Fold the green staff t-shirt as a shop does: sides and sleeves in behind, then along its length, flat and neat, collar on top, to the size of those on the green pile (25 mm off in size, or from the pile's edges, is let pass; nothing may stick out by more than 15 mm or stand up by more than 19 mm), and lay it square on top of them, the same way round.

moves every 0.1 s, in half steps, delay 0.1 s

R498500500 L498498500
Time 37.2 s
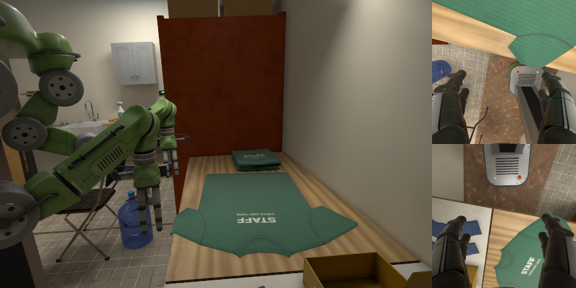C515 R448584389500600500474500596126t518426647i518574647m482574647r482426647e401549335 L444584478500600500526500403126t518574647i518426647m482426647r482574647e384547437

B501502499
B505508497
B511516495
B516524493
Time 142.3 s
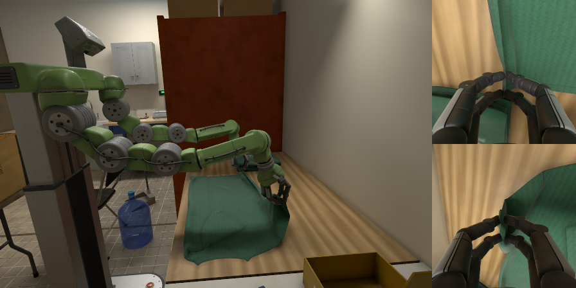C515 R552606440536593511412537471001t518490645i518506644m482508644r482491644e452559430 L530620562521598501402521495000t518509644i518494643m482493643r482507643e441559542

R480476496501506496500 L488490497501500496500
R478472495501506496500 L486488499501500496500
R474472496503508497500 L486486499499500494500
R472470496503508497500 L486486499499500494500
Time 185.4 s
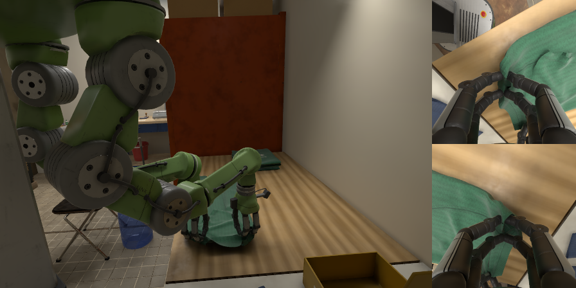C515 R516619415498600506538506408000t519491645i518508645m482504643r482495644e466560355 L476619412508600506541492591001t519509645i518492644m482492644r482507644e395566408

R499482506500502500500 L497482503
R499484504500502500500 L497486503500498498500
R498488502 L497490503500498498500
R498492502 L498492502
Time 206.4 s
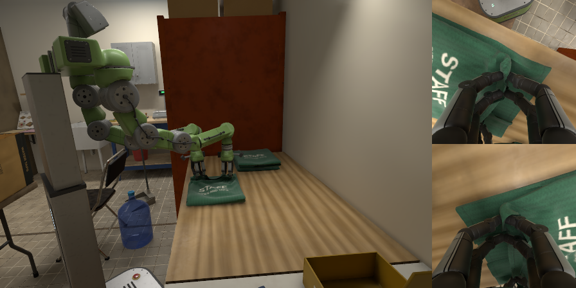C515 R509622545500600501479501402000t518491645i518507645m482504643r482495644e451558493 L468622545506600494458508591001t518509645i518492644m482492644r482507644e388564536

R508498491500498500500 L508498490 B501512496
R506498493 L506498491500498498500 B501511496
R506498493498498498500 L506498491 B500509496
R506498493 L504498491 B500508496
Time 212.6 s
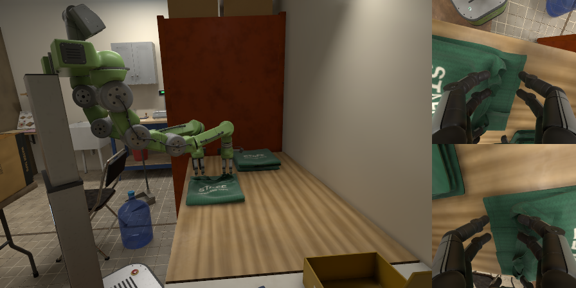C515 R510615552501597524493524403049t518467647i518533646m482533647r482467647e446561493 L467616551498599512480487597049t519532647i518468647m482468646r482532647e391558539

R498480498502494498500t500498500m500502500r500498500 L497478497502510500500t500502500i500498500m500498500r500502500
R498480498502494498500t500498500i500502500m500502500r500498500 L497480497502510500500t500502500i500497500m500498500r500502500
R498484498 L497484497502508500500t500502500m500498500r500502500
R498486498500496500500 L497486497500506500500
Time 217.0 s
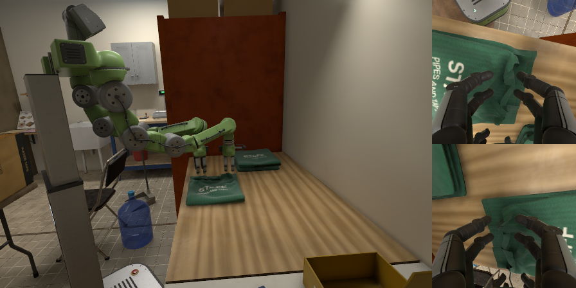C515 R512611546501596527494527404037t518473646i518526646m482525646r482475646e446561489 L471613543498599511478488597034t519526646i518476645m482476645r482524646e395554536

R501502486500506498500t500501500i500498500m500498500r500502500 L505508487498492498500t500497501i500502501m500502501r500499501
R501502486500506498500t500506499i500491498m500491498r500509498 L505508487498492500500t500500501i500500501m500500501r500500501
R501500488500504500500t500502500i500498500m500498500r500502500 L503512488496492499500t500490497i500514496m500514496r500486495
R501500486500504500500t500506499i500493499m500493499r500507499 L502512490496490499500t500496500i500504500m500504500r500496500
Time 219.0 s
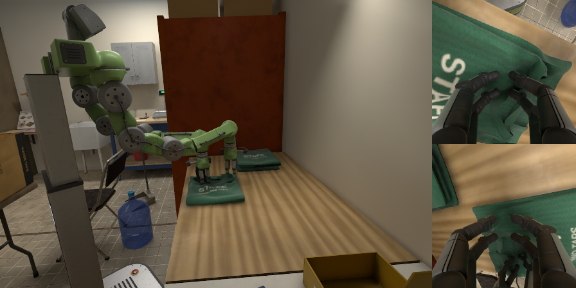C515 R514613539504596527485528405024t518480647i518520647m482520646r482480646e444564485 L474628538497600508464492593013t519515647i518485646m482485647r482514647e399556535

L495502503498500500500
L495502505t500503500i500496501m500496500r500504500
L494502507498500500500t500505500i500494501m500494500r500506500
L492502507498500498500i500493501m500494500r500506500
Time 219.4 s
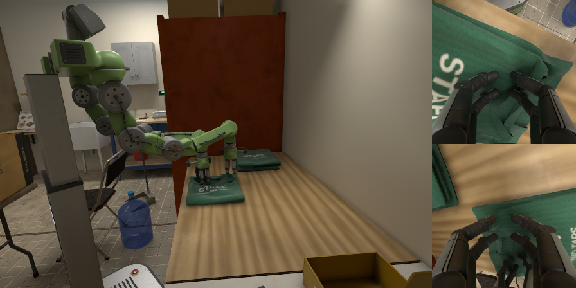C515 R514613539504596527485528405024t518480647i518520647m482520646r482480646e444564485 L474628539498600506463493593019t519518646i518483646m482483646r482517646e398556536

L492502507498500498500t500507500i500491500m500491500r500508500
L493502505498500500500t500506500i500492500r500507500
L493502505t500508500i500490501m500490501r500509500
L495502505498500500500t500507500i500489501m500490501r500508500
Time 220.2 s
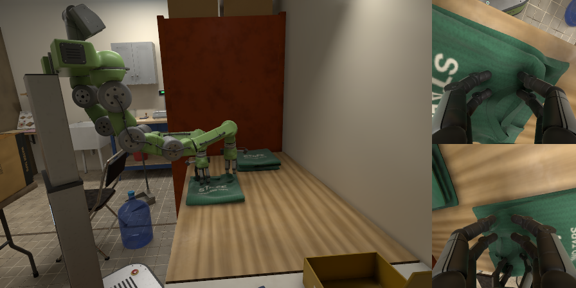C515 R514613539504596527485528405024t518480647i518520647m482520646r482480646e444564485 L473628541499600504463496593046t519531646i518469646m482468646r482532646e396557537

L492502507498500500500t500508501
Lt500510501i500489501m500491500r500502500
L494502507t500510501
L492502507t500513501i500489501m500492500r500504500
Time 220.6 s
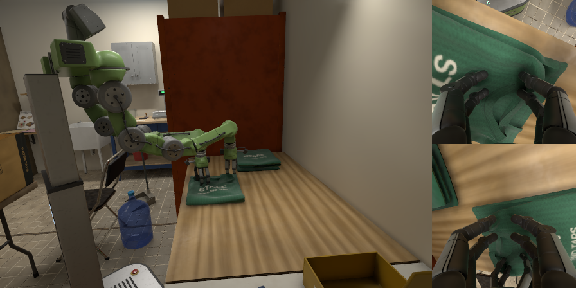C515 R514613539504596527485528405024t518480647i518520647m482520646r482480646e444564485 L472628542499600503463497593054t518533646i518463646m482461646r482533647e396558538

L492502507t500512501i500490500
L492502507t500514501i500489500m500494500r500505500
L492502507t500513500m500496500
L494502507t500515500i500490500m500495500r500505500
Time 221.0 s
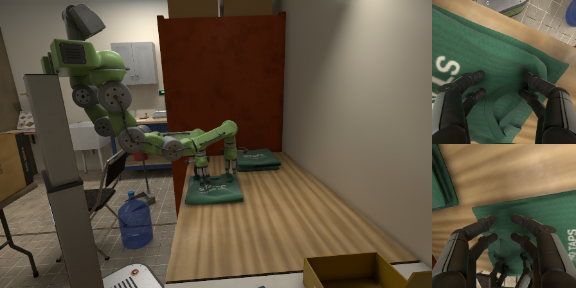C515 R514613539504596527485528405024t518480647i518520647m482520646r482480646e444564485 L472628543499600503463497593067t518540646i518457646m482457646r482538647e395558539

L494502507500500500500r500504500
L492502507t500514500i500490500m500494500r500506500
L492502509t500512499r500504500
L492502507t500508499i500493500m500495500r500506500
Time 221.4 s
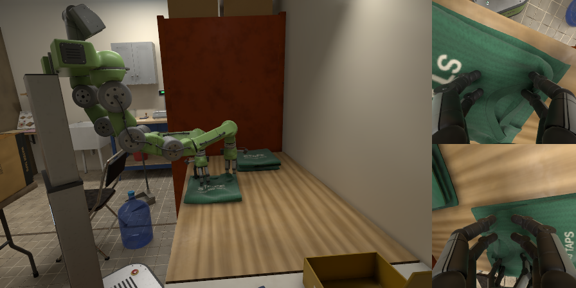C515 R514613539504596527485528405024t518480647i518520647m482520646r482480646e444564485 L471628545500600503463497593088t518554646i518450646m482451646r482542647e395559539

L492502507t500502500i500497500m500499500r500498500
L493502505t500497500i500503500m500504500r500495499
L493502505500500500500t500494500r500496499
L494502507t500496500i500502500m500501500r500505500
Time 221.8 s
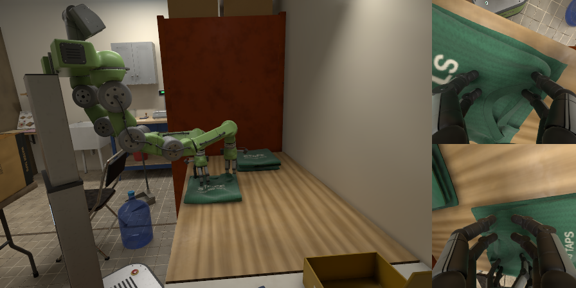C515 R514613539504596527485528405024t518480647i518520647m482520646r482480646e444564485 L471628545500600502463498593086t518551646i518449646m482453646r482540646e394559540

L494502507i500500501m500497500r500511500
L494502507i500501501
L492502507t500503500i500498500m500494500r500509500
L492502507t500502500i500501500m500496500r500504500
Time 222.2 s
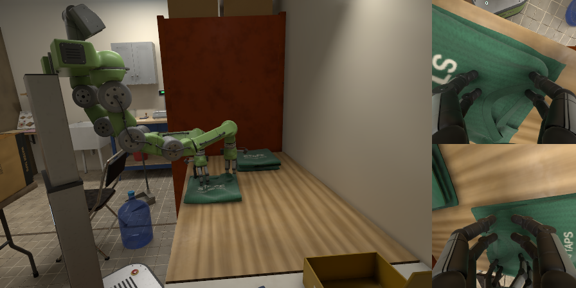C515 R514613539504596527485528405024t518480647i518520647m482520646r482480646e444564485 L471628546500600502463498593088t518550646i518447646m482449646r482549646e394559540

L494502507t500507500i500497500m500493500r500507500
L494502507t500504501i500501501m500496500r500502500
L492502507t500509500i500497501m500491500r500506500
L492500507t500508500i500498501m500492500
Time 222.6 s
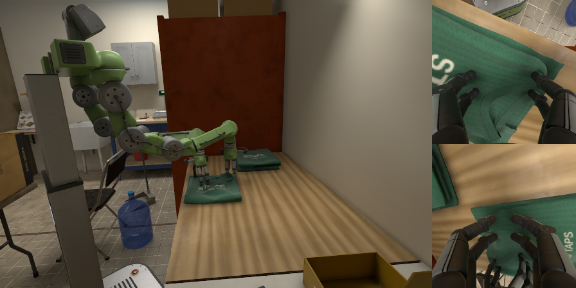C515 R514613539504596527485528405024t518480647i518520647m482520646r482480646e444564485 L470628548500600502463498593097t518555647i518442646m482444646r482554646e393559541

hold
L495502503m500496500
hold
Lm500499500
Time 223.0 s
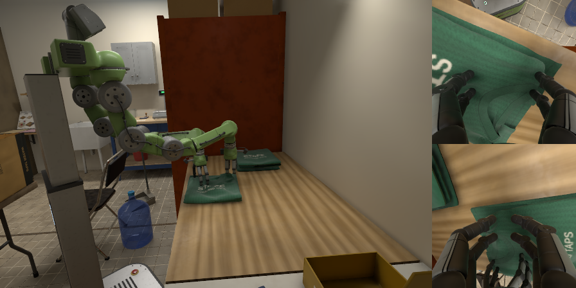C515 R514613539504596527485528405024t518480647i518520647m482520646r482480646e444564485 L470628548500600502463498593105t518561647i518440647m482438647r482557647e393559541

L496502501500500500500t500498500r500498500
Lt500492501i500507501m500507501r500492501
Lt500488501i500513501m500514502r500486501
L496500501t500487501i500518502m500518502r500484501
R496498501 L496498501t500491500i500514501m500513501
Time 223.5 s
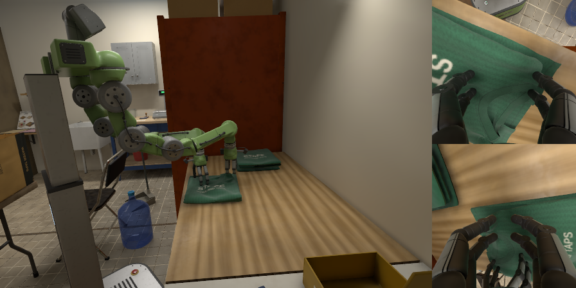C515 R514613539504596527485528405024t518480647i518520647m482520646r482480646e444564485 L470628548500600502463498593088t518551648i518447647m482447648r482546647e393559541

R496498501498500500500 L494494501500502500500i500508501m500507500r500495500
R493498503t500501500i500499500 L494490501i500503499m500501499r500500499
R491498504498500500500m500499501r500501501 L496482501500504500500t500501499i500500499m500499499r500503499
R491498504496500499500m500500501r500500501 L496474501500504500500t500503499i500498499m500498499r500505499
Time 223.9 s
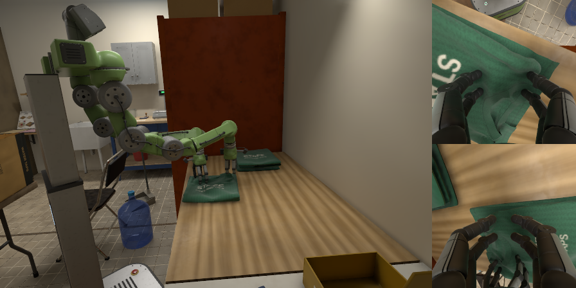C515 R514613539504596527485527405023t518480647i518520647m482520646r482480646e444564485 L470627548500600501464499593076t518547647i518454648m482453648r482541647e392559541

R490500506496500501500t500501500m500499500r500501500 L496474501500504500500t500508499i500492499m500493499r500512500
R489500506494500501500i500499500m500499500r500501500 L496478501498504500500t500506500i500496499m500498499r500507500
R486502507494500501500 L496482501498506500500i500495499m500496499r500508500
R488502508494498501500t500501500m500499500r500501500 L496486501500506500500t500499500i500500499m500501500r500501500
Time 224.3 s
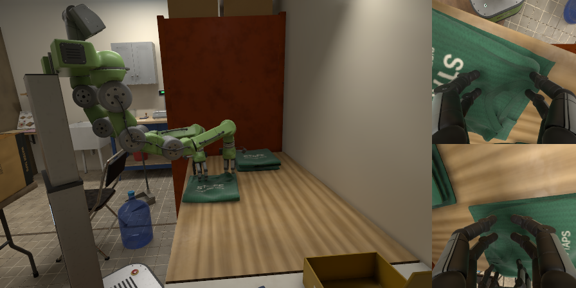C515 R512613540503597523485523404021t518481647i518519647m482519647r482481647e444563487 L469622548500600501467500594088t518553647i518449647m482449647r482550647e392558541

R489504506494498501500i500499500m500499500r500501500 L494492501500506500500i500499500m500499500
R490504506494500501500t500501500m500499500 L494494501500508500500t500496500i500502500m500501500r500500499
R490504506494500501500i500499500m500499500r500502500 L493494503500508500500i500502501m500501500r500499500
R490504506t500501500m500499500r500501500 L495494505500508500500t500494500i500509500m500508500r500493500
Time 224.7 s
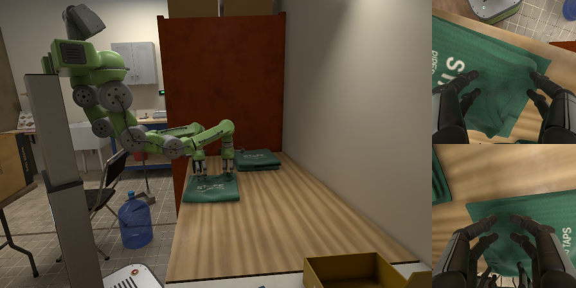C515 R510614541502598518485518403019t518482647i518518647m482518647r482482647e444562489 L469620549500600501473499596085t518550647i518449646m482449647r482551646e391558541

R491506504494500501500i500499500m500498500r500502500 L493496505502508500500t500498500i500503500m500503500r500497500
R491506504494500501500t500501500m500499500 L493496505502508500500t500497500i500504500m500505500r500495500
R491506504494498501500t500501500i500499500m500499500 L493498505500508500500i500503500m500504500r500495500
R491508502494498501500m500499500r500501500 L493498505500508500500t500497500i500504500m500505500
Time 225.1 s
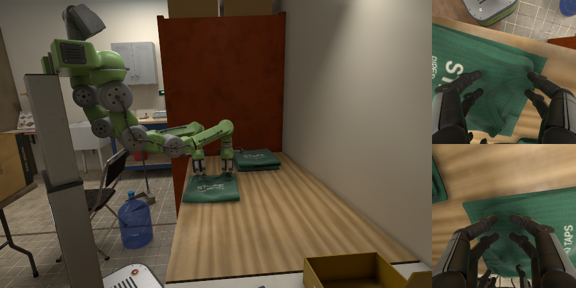C515 R509616542501599514486514402017t518483647i518517647m482517647r482484647e444562490 L468620550500600501479499598076t518547647i518454646m482454647r482546647e391559542

R493508503494500501500t500501500i500498500r500501500 L493496505502506500500i500505500m500505500r500495500
R495508503494500501500i500499500m500499500 L493496505502506500500t500496500i500505500m500505500r500495500
R495506503t500501500i500499500m500499500r500501500 L493498503500508500500t500496500i500505500m500505500r500495500
R496506501496500499500i500499500 L493500503500508500500t500495500i500505500m500504500r500495500
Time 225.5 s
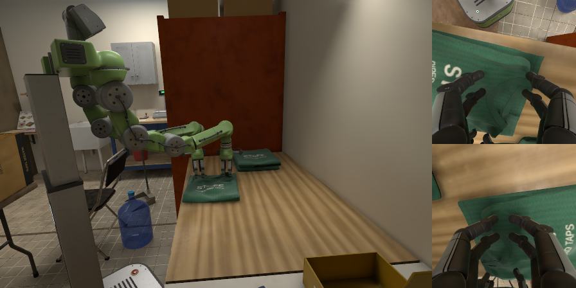C515 R508618543501599510486510402015t518484647i518516647m482516647r482484647e444561492 L467620551500600502483498599068t518544647i518459646m482459647r482541647e390559542

R496508499496500499500 L493500503500508500500t500495500i500504500m500504500r500496500
R498510500 L493504503502506500500t500495500i500503500m500503500r500496500
R498512500 L493506503502506500500t500495500i500503500m500503500
R498514500 L494508501500506500500t500496499i500507499m500507499r500493499
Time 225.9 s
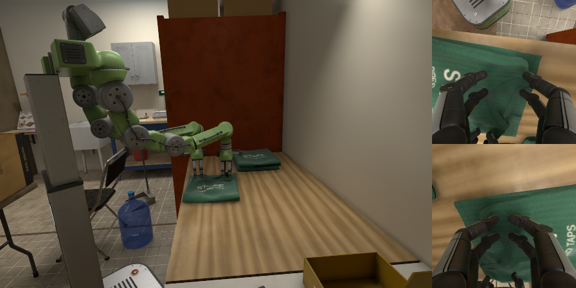C515 R508620543501600508486508401014t518485647i518515647m482515647r482485647e444562493 L466621551500600503488497599058t518538647i518464646m482464647r482536647e389560542

R498514500 L494508501500506500500t500491498i500515497m500515497r500485497
R496516499 L496510501t500498500i500502500m500502500r500498500
R496516499 L498510500500502498500i500497501m500497501r500503501
R498516500 L498512500
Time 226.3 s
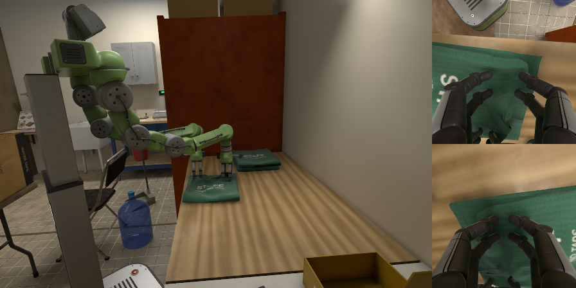C515 R508624543501600508486508401014t518485647i518515647m482515647r482485647e444563492 L466623551500600503492497600043t518532646i518472645m482472645r482528646e389561542

R498514500 L496516499i500496501
R498514500 L496518501m500498500
R498512502 L498516500i500499500
R498508502 L498514500
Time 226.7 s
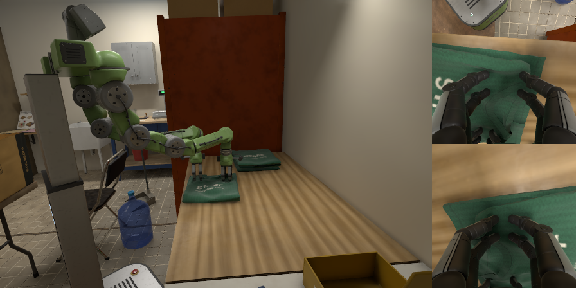C515 R508628543501600508486508401014t518485647i518515647m482515647r482485647e444563493 L466627551500600503492497600051t518533646i518467647m482466647r482533647e388562542

R496506499 L498510500
R496506499i500501500 L498506502
R498506502t500497500i500503500m500502500r500497500 L498504502i500499500
R497506503498500500500t500499500i500502500m500501500r500499500 Lt500501500
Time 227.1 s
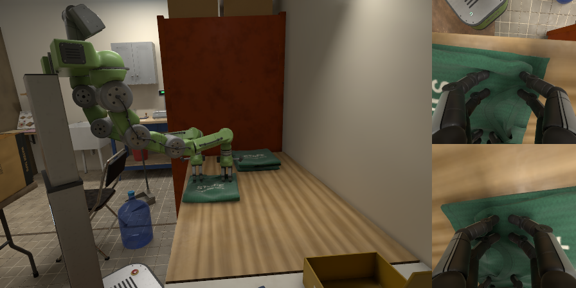C515 R508628543501600508486509401014t518485647i518515646m482515646r482485647e445563493 L466628551500600503492497600051t518533646i518467646m482466646r482533647e389562542

R497504505496500501500t500494500i500506500m500506500r500494500
R499504506t500497500i500504500m500503500r500496500
R498504508t500491500i500509501m500509501r500490500
R497504505498500500500t500495500i500506501m500505501r500494500 Li500499501
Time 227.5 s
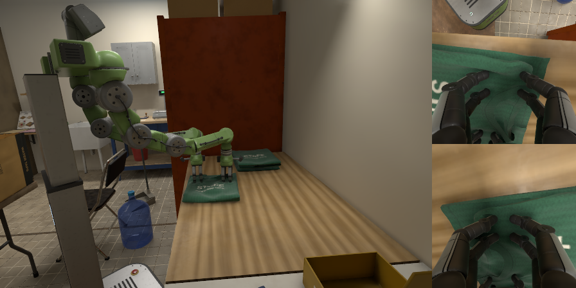C515 R508628544500600507486507401021t518481646i518519646m482519646r482482646e446562494 L466628551500600503492497600052t518534646i518466646m482466646r482533647e389562542

R497504505t500490500i500511501m500510501r500489500
R497504505498500500500t500494500i500508501m500508501r500493500 Lt500501501
R499504506t500490500i500512500m500512500r500489500
R497504505i500510500 Lm500499501
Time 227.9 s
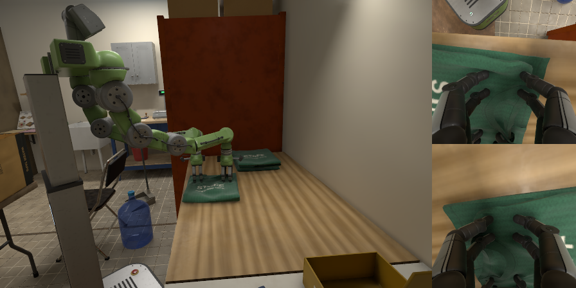C515 R508628545501600505486505401036t518473646i518526646m482525646r482473646e446561496 L466628551500600503492497600052t518534647i518466647m482466646r482533647e389562542

R497504505498500500500t500491500i500512500m500513500r500490500 Li500499500
R497504503t500492500i500511500m500513501r500491500
R497504503t500493500i500510500m500513501r500492500 Lm500499500
R497504503t500493500i500508500r500493500
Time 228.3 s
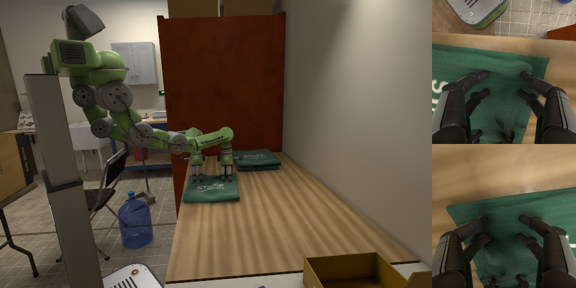C515 R509628547501600504486504401056t518464646i518536646m482532645r482465646e447560497 L466628551500600502492498600052t518534647i518466647m482466647r482533647e389562542

R497504503t500501501i500499501m500503502r500499501 Lt500500499
R497504503t500505500i500493500m500495500r500506500
R497504505498500502500t500510499i500486499m500488499r500511499
R497504505t500509499m500488499r500510499
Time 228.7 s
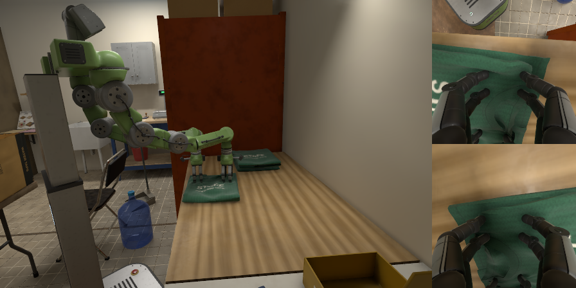C515 R509628547501600504486504401056t518464646i518536646m482533646r482467646e448559498 L466628551500600503492497600052t518534646i518466647m482466647r482533647e389562542

R498504508t500505499i500492499m500492499r500506499
R498502508t500501500i500499500m500500501r500499500
R498502508t500493501i500508501m500510501r500489501
R497502505t500491502i500510502m500512502r500488502 Lt500500501m500499500
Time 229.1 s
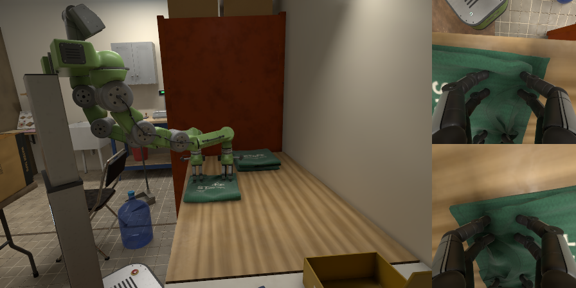C515 R509628549500600503485503401042t518470645i518528645m482527645r482474645e449558499 L466628551500600503492497600052t518534646i518466646m482466647r482533647e389562542

R497502505t500494501i500508501r500491501
R497504505t500497500i500507501m500509501r500496501
R497504505t500497500i500509500m500512501r500494500
R497504503t500496500i500509500m500512501r500493501
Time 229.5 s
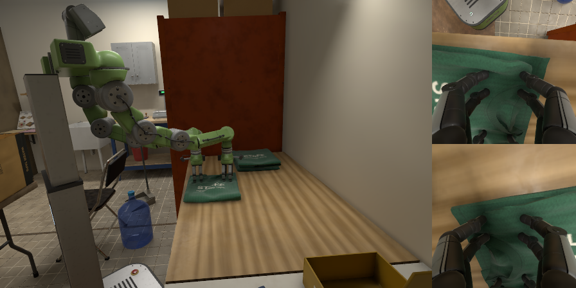C515 R509628550500600503486503401058t518463647i518537647m482535646r482464646e449557500 L466628552500600503492498600052t518534647i518466646m482466647r482533647e389562542

R497504503t500495500i500510500m500514500r500493500
R497504503t500497500m500512500r500497500
R497506503t500495500i500510500m500514500r500496500
R497506503t500495500i500506500m500511500r500498500
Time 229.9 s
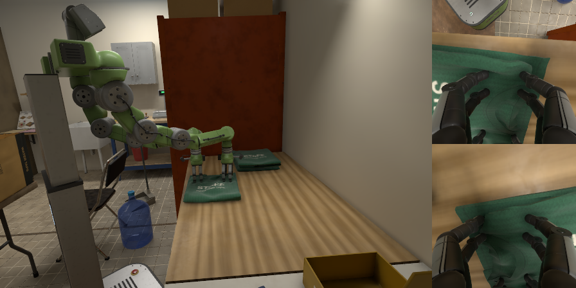C515 R509628552500600503485503401072t518458647i518546647m482545646r482458647e450556501 L466628552500600503492498600052t518534647i518466646m482466647r482533647e389562542

R498504502498498500500t500494500i500510499m500514499r500493500
R496504501t500494500i500506499m500511499r500496500 Lt500500499
R497504503500500500500t500494500i500510499m500514499r500492500
R497504503t500493500i500506499r500495500 Li500499501
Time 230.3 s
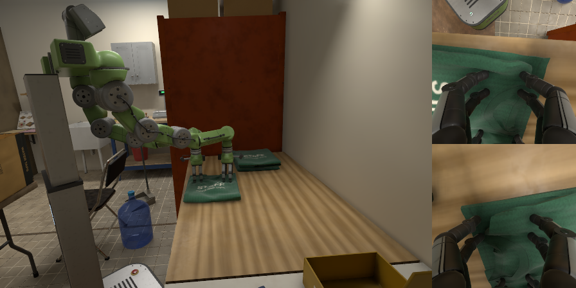C515 R509628553500600502486502401089t518450647i518556646m482556646r482452647e451555503 L466628552500600503492498600052t518534646i518466646m482466647r482533647e389563542

R497504503i500508500m500511499r500493500
R497502503t500492500i500510499m500513498r500490500
hold
Rm500508499
